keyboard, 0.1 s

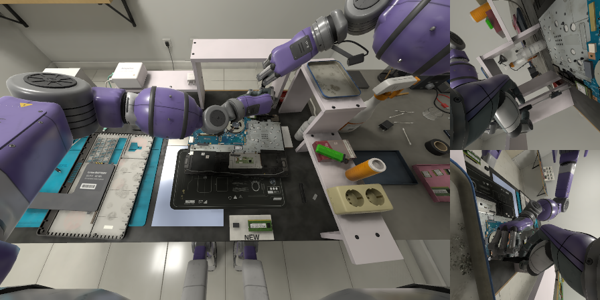R 126 299 393, -31 82 48, -83 1 -55, 6, tips 13 37 123, 23 57 124, 6 59 124, -10 42 56. L 125 357 401, 29 15 95, -96 5 29, 8, tips 17 -31 106, 18 -64 108, 7 -44 74, -10 -41 65. Base. Head 0 63. Camera 500, 0 89 45, 100 0 0

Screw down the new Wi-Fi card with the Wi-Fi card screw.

R> e7 x6 thumb 2 0 0 ring 0 1 0
